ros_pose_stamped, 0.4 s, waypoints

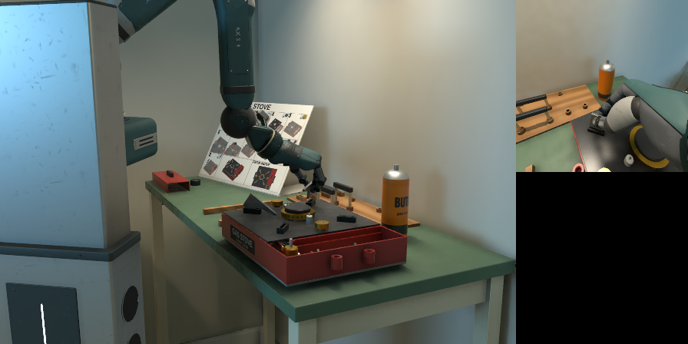R 293 -405 118, 58 -14 -80, -22 -98 1, 0, tips 14 39 124, 17 53 126, 3 53 125. Base. Camera -909 -541 383, 96 21 -19, 21 -98 -1
pose: {position: {x: 0.2928, y: -0.4053, z: 0.1185}, orientation: {x: 0.944, y: -0.102, z: 0.312, w: 0.041}}
gripper: {position: 0.0000}
thumb: {thumb_x: 0.0138, thumb_y: 0.0390, thumb_z: 0.1238}
index: {index_x: 0.0165, index_y: 0.0530, index_z: 0.1256}
middle: {middle_x: 0.0035, middle_y: 0.0530, middle_z: 0.1253}
base: {forward: 0.0000, left: 0.0000, turn_left: 0.000}

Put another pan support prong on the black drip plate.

pose: {position: {x: 0.2926, y: -0.4054, z: 0.1157}, orientation: {x: 0.944, y: -0.094, z: 0.313, w: 0.048}}
thumb: {thumb_x: 0.0156, thumb_y: 0.0617, thumb_z: 0.1140}
index: {index_x: 0.0197, index_y: 0.0356, index_z: 0.1181}
middle: {middle_x: 0.0043, middle_y: 0.0454, middle_z: 0.1215}
base: {forward: 0.0000, left: 0.0000, turn_left: -0.001}
